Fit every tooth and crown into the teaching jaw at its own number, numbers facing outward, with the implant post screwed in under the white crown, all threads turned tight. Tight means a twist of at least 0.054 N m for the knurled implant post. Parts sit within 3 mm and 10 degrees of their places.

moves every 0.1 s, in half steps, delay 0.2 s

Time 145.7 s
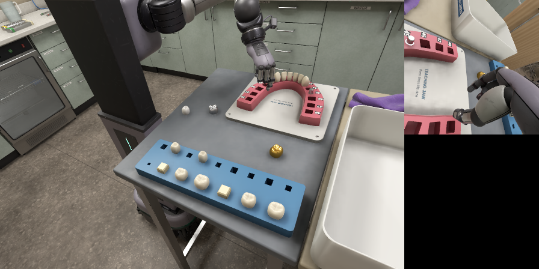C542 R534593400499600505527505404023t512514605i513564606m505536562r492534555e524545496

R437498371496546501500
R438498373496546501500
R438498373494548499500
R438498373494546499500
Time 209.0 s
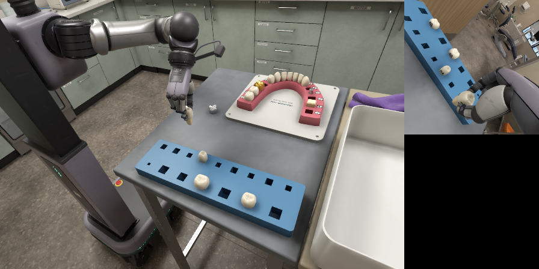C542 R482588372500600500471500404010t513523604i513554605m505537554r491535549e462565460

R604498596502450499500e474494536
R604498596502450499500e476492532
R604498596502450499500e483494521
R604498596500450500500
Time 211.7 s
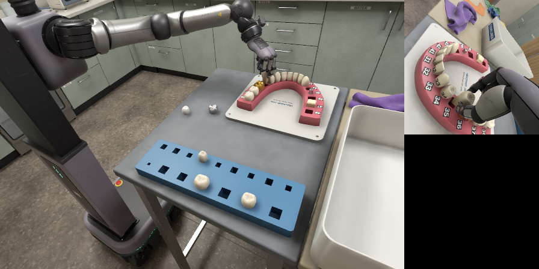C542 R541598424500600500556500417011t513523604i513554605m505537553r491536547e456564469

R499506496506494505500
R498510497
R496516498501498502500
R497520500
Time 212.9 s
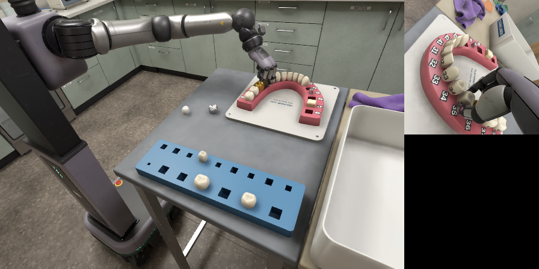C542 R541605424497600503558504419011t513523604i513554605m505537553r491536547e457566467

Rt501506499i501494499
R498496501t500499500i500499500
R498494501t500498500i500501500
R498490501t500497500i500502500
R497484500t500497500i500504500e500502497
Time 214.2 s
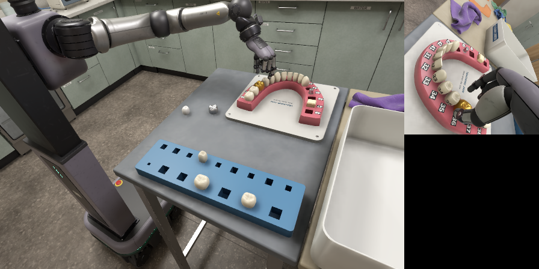C542 R538596423497600503562504422024t513514604i513564606m505537559r491534553e456562470

R435490487499452498500m500500501
R434490485499450498500
R434494485499450498500
R435496487497450500500e483484517
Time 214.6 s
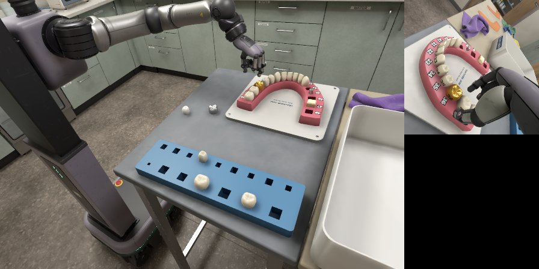C542 R528593421497600502579504439023t513514604i513564606m505536562r491534555e450560476

R435498487498452501500e490488510
R433498488500452500500e495496503
R433498488500450500500
R433498488499450498500
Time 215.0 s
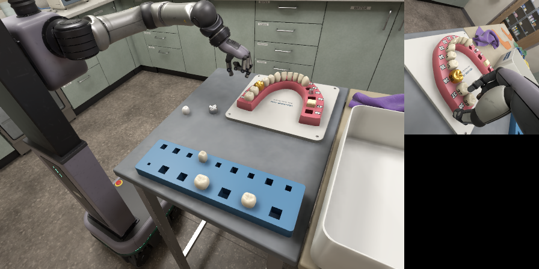C542 R518593419497600501593503463023t513514604i513564606m505536562r491534555e447557479

R435498487499450498500
R435498487500450500500
R435498487500450500500
R435498487500450500500e526496477
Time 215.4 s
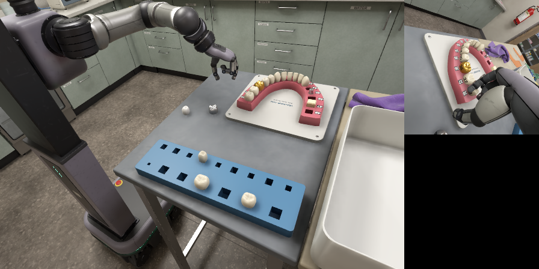C542 R507592417498600500600502491023t513514604i513564606m505536562r491534555e447556479

R435498487502450499500
R435498487502450499500e532478473
R435500487502450499500e531452468
R435504487500452500500e529434465
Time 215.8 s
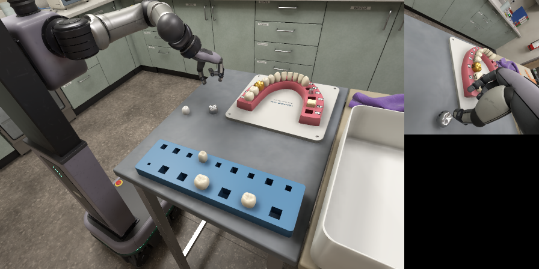C542 R496592415499600499598502520023t513514604i513564606m505536562r491534555e450555476

R435510487500452500500e528428461
R436514489500450500500e528432456
R439520489501450502500e528434449
R444528490501450502500e528442442
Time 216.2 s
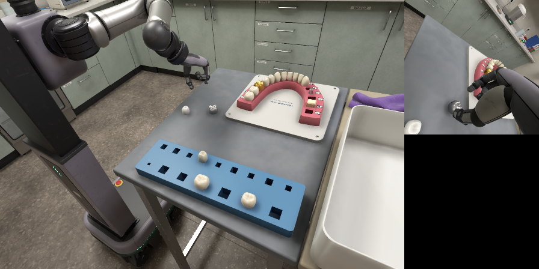C542 R486593412500600499589501547023t513514604i513564606m505536562r491534555e455545471

R450538491502450499500e528448442
R459546494502452499500e526460443
R469550495500456500500e523470445
R482544498500466500500
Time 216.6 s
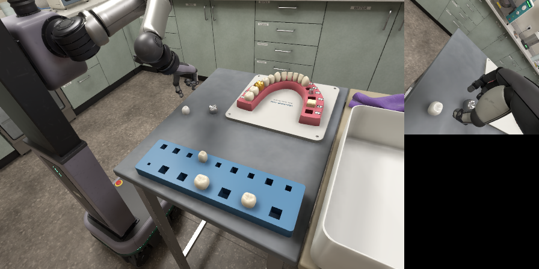C542 R476598410500600500572500570023t513514604i513564606m505536562r491534555e460535463

R490534500500478500500
R496518501500488500500
hold
R497502500
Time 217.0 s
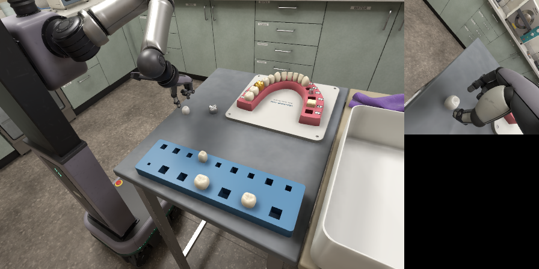C542 R473606410500600500555500583023t513514604i513564606m505536562r491534555e463532455

hold
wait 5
R500500503
hold
hold
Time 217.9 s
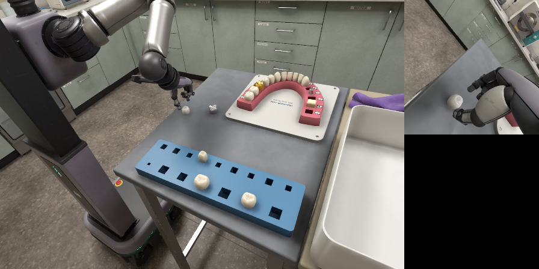C542 R472607410500600500553500585023t513514604i513564606m505536562r491534555e463532454

R498498501
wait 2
R498508501
R498518501
R498526501
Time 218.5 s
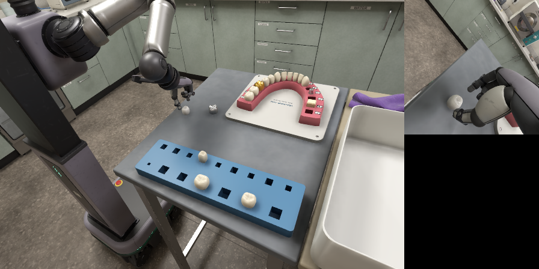C542 R472607410500600500553500585023t513514604i513564606m505536562r491534555e463532455

R498530501
R498530501
R498528501
R498518501
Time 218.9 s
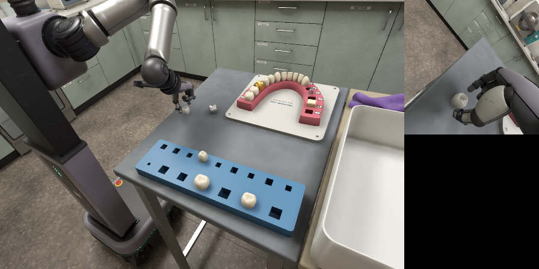C542 R472611410500600500553500585023t513514604i513564606m505536562r491534555e464533453

hold
hold
hold
R498502501t500504500i500495500
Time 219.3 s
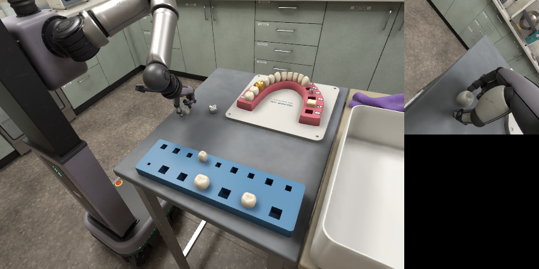C542 R473615410500600500553500585023t513514604i513564606m505536562r491534555e465535452

Rt500505500i500494500
R497502500497500500500t500505500i500494500
Rt500504500i500493500
Rt500504500i500494500
Rt500504500i500493500
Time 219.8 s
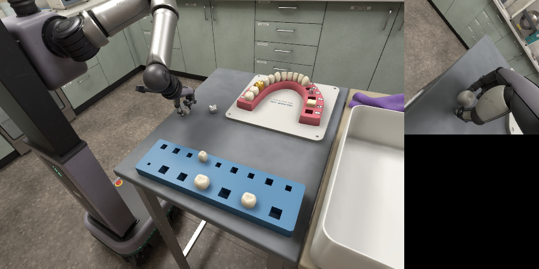C542 R472615410500600500553500585016t513519604i513558606m505536562r491534555e465535452

Rt500504500i501493500
Rt500503499i501495498
R498492501t500507498i501492497m500500498r500500499
R498482501t501512497i502489496m500500497r500500497
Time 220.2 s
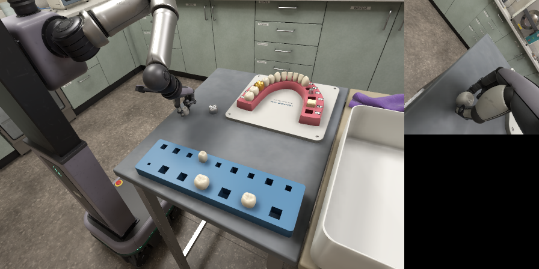C542 R472615410500600499553501585011t513521605i513553607m505536562r491534555e465535452

R498464501t501513497
R498450501t501513497i501489496m500500497e489486515
R498434501i501488496r500500498e483472517
R500422503m500500497r500500498e475450510
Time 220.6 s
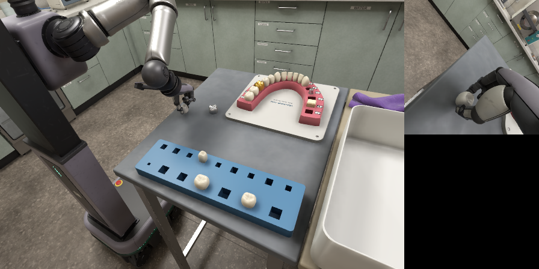C542 R472612410500600499553501585010t513522604i514552606m505536560r491534553e465534453

R498422501e471432501
R498430501m500500497r500500498e469430495
R497448500e477448494
R498462501m500500498r500501498e483470500
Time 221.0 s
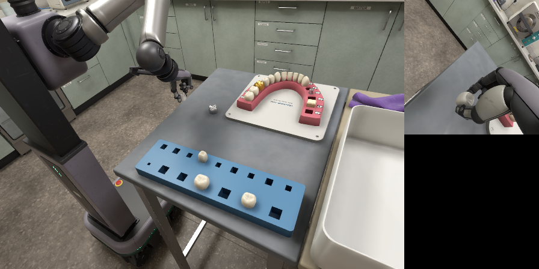C542 R472600410500600499553501585010t513522604i513552605m505537556r491534551e461527455

R498478501
Rm500501498r500501498
hold
hold
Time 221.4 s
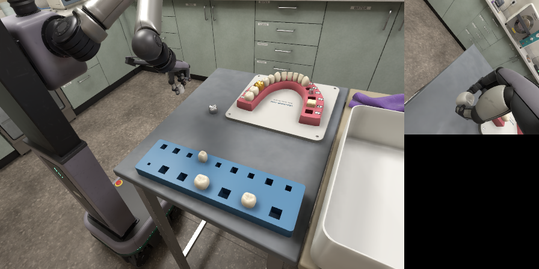C542 R472594410500600499553501585010t513522604i513552605m505537554r491535548e457520455

B499499500
B495492500
B487480500
B478468500
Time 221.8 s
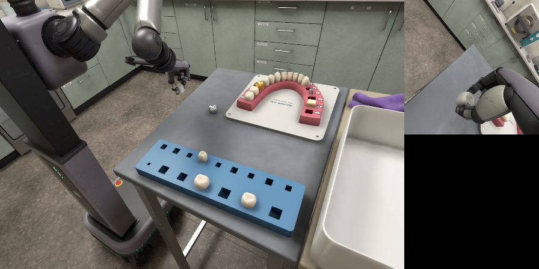C542 R472593410500600499553501585011t513522604i513552605m505538553r491535547e457520455

R503502490503500500500 B472459500
B471457500
B473460500
B479469500
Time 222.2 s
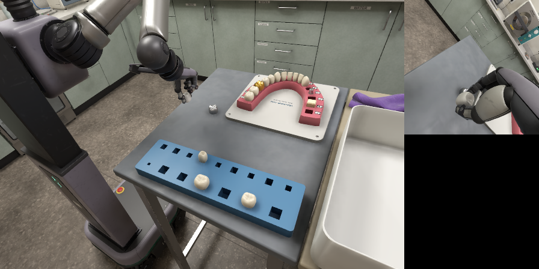C542 R479593394500600499553500585011t513522604i513552605m505538553r491535547e463520442

B488482501
hold
hold
hold
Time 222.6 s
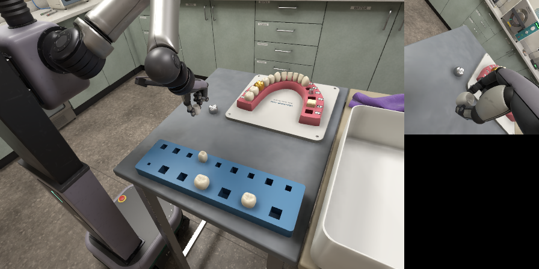C542 R485594381500600500553500585011t513522604i513552605m505538553r491535547e470520427

hold
hold
hold
hold
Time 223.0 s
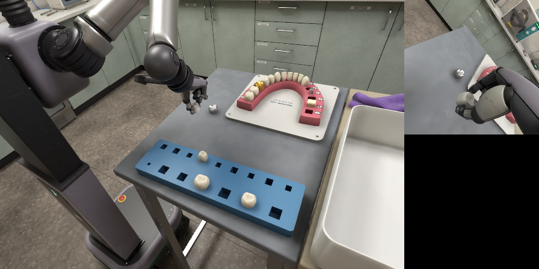C542 R485593382500600500553500585011t513522604i513552605m505538553r491535547e470520427

hold
hold
hold
R507498503500504500500
R517498507500510500500
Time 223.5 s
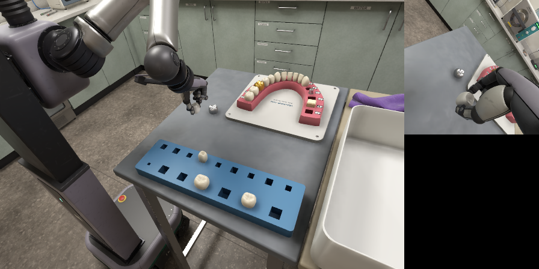C542 R485593382500600500553500585011t513522604i513552605m505538553r491535547e470520427

R535498512500522500500
R552498515500532500500
R574498519500542500500
R592498523499546498500
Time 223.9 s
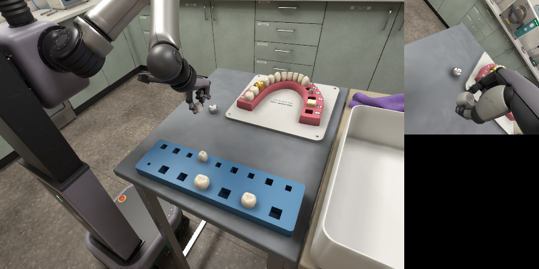C542 R487593383500600500557500582011t513522604i513552605m505538553r491535547e469519428

R611500530499550498500e484514536
R625498532499550498500e489520532
R633498536500552497500e493526529
R637498536500552497500e499528523
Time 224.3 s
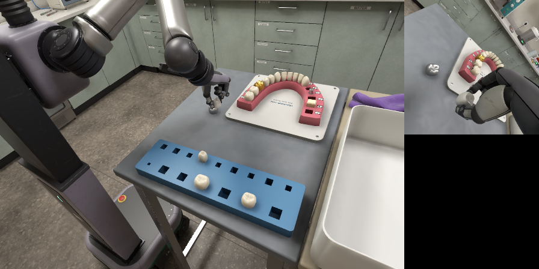C542 R502594386499600500576501565011t513522604i513552605m505538553r491535547e466520433

R638498537500552497500e503532518
R638498537500550497500e510536510
R637498536499550498500e515540504
R637498536499550498500e522544497
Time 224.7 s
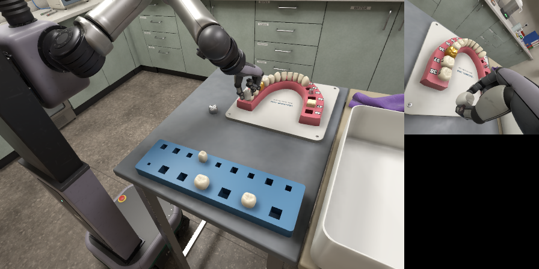C542 R525594392499600500592501540011t513522604i513552605m505538553r491535547e466524437

R637498536499552498500t502513497i502489497r500501500e529554489
R636500534500550497500e537564479
R628502533499544496500
R614508527499538496500
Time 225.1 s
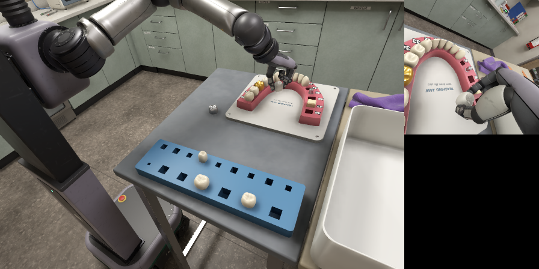C542 R548594398498600500599501512011t513522604i513552605m505538553r491535547e469531437

R588518521498526497500
R559528515499516498500
R532532507
R514528502
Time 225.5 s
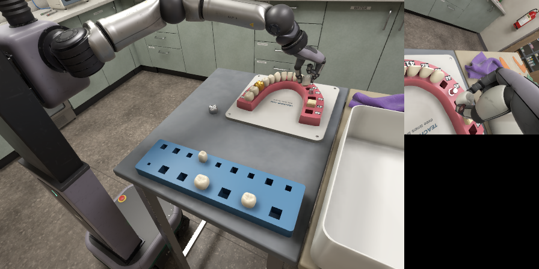C542 R568595403499600500599501489010t513522604i513552606m505538553r491536547e476542431

R503518500
hold
hold
hold
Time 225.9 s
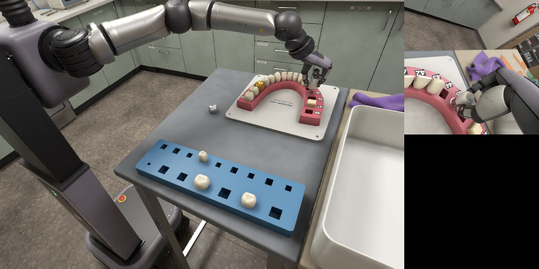C542 R572600404499600500599501486010t513522604i513552606m505538553r491536547e478547427

hold
hold
hold
R496496498
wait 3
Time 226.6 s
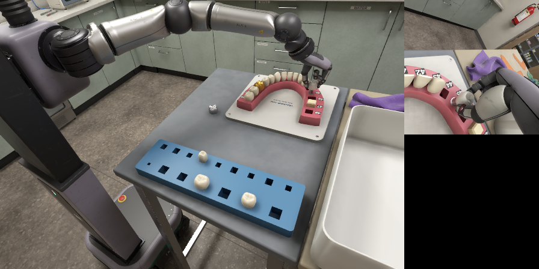C542 R572601404500600500599500486010t513522604i513552606m505538553r491536547e478547427

R497500502
R498502504499502498500
hold
R498500504
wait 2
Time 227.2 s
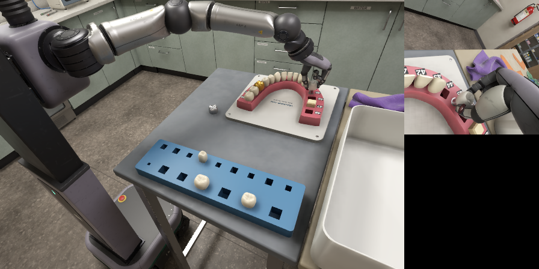C542 R572601404500600499599500486010t513522604i513552606m505538553r491536547e478547428

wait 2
R497498500498498501500
R497500500
R497502500
R497504500
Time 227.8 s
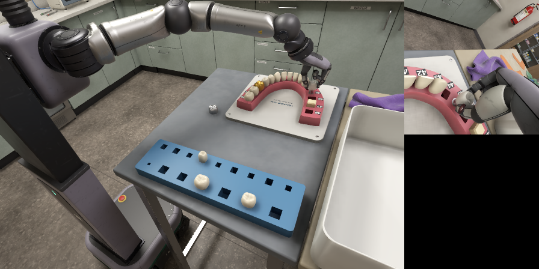C542 R572601405500600499599500486010t513522604i513552606m505538553r491536547e478548428

hold
R497502500
hold
hold
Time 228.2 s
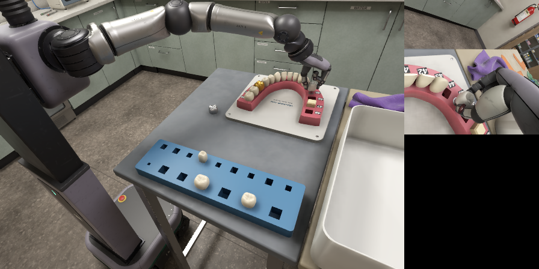C542 R572602404500600499599500486010t513522604i513552606m505538553r491536547e478548428

hold
R497500500500502497500
R498504501
R498508501
R498510501
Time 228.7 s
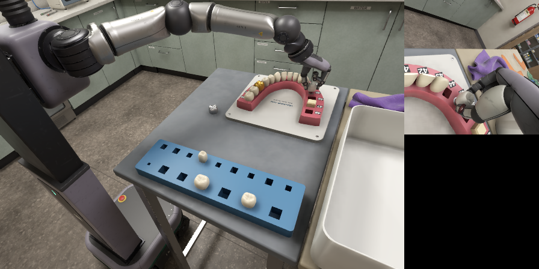C542 R572602404500600499599500486010t513522604i513552606m505538553r491536547e478548428

R497512500
R497510500
R497506500
hold
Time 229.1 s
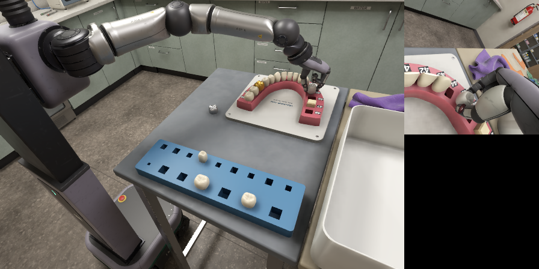C542 R572604405501600499599499485010t513522604i513552606m505538553r491536547e478549428

hold
R497498500t501509498i501491497
R497496500t500503499i500497499
R497494500t500499500i500501500
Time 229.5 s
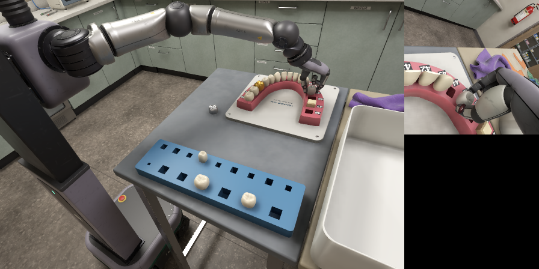C542 R572605405501600499599499485010t513522604i513553606m505538553r491536547e478549428

R497492500t500498500i500502500
R497484500t500497500i500503500
R497476500t500496500i500504500e498496501
R494460499t500493500i500509500m500498503r500499504e500488503
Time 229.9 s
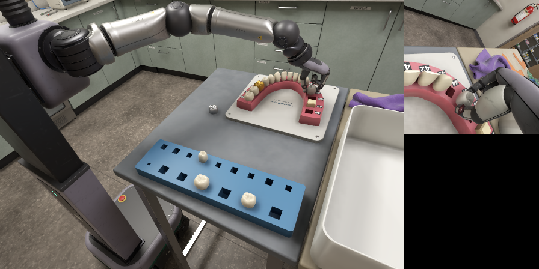C542 R572605404501600499599499485013t513520605i513555606m505538553r491536547e478549428

R488446494500496500500t500496500m500500505r500498505e496474505
R465444478500488500500i500504499m500500505r500498506e486450515
R435450460500478500500m500500505r500499504e479432519
R408466442500466500500m500500505r500500503e475424517
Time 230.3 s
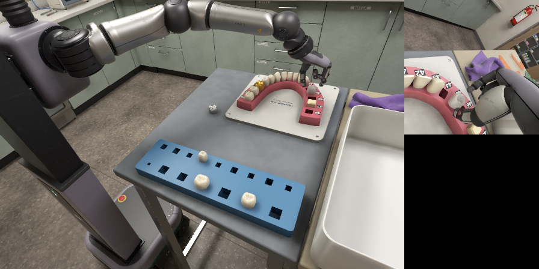C542 R571598404501600499599499487022t513515605i513563606m505537556r491534551e477547429

R390478430500458500500e479426505
R381488425500452500500m500500502e486432490
R379494421501450502500e493440476
R377498422501450502500e500450466
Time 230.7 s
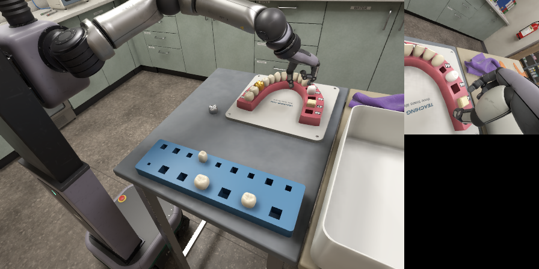C542 R557593394501600499600499506023t513515604i513563605m505537562r491534555e474535432

R376498421501450502500e506460457
R376500421501450502500
R378498420500448503500
R378500420500448503500
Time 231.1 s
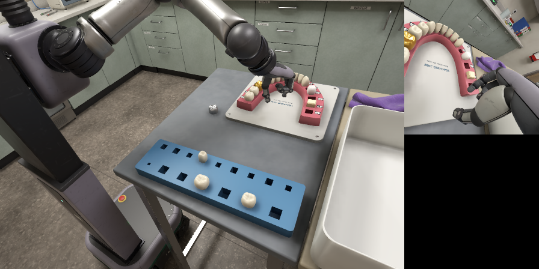C542 R537592381501600500594499534023t513515604i513563605m505537562r491534555e473526427

R376500421500448503500e522492431
R376500421501450502500e523502428
R376500421501450502500e524510422
R377504422501450502500e523514418
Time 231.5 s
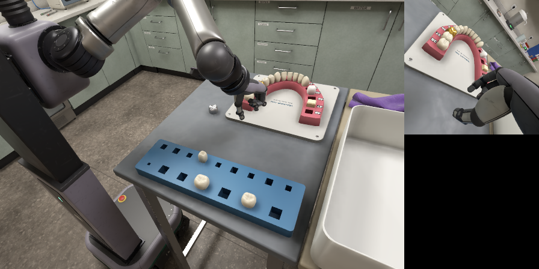C542 R517593368501600499580500560023t513515604i513563605m505537562r491534555e475522417

R380512423500452503500e517510410
R393528431500456503500e512506409
R411546443500464503500
R439558462500476503500
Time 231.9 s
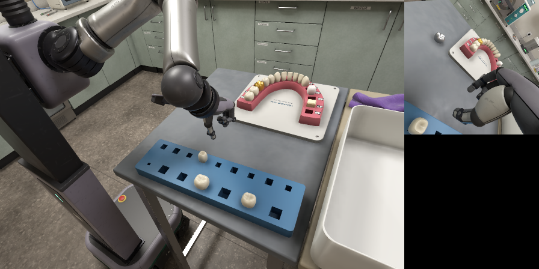C542 R497594355501600500561499580023t513515604i513563605m505537562r491534555e479523404

R466562480
R487554495
R496540501
R498522501
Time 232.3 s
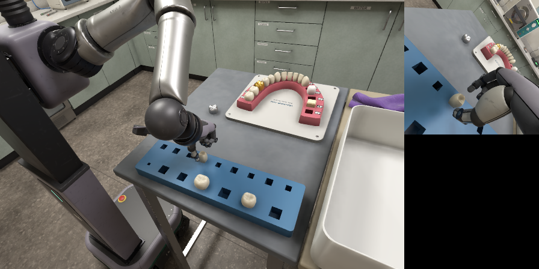C542 R488603349500600500549500587023t513515604i513563605m505537562r491534555e480525392

hold
R498502501
hold
hold
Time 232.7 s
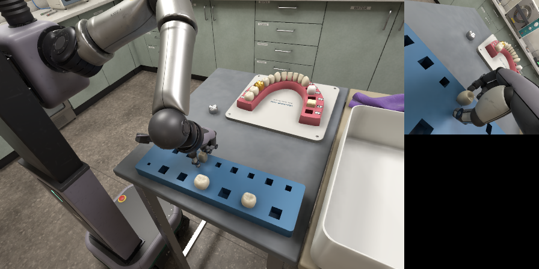C542 R487607349500600500549500587023t513515604i513563605m505537562r491534555e481527390

hold
hold
R500498503
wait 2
R500500503t500505500i500496500
R501502504
Rt500505500i500496500
Rt499504500i499496500
Rt499504500
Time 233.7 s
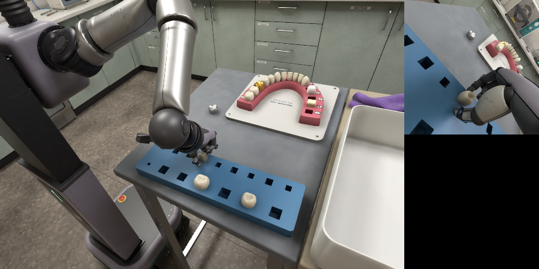C542 R487608349500600500549500587018t513518605i513560605m505537562r491534555e481527390

Rt500504500i500496500
Rt500504500i500496500
Rt500504500i500496500
Rt500502500i500498500
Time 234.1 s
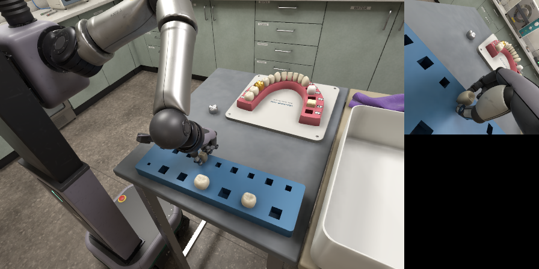C542 R488608349500600500549500587011t513523605i512557605m505537562r491534555e481527390

R498496501t500506498i501494498m500500499r500500499
R498490501t501509497i502490497m500500497r500500497
R498480501t501509497
R500462503t501511497i501490497m500500497
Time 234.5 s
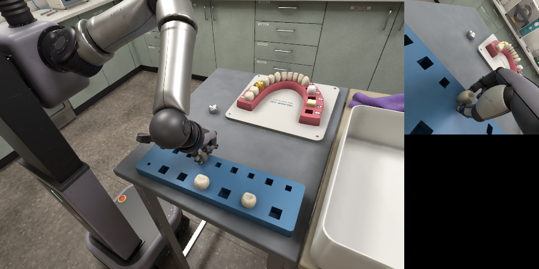C542 R488608349500600500549500587009t513524605i513555605m505537562r491534554e481527390

R501446504m500500497r500500498
R511428512502502499500r500500498
R525420522502506499500m500500497r500500498e480454534
R550424540502514499500i502489497r500501498e474450547
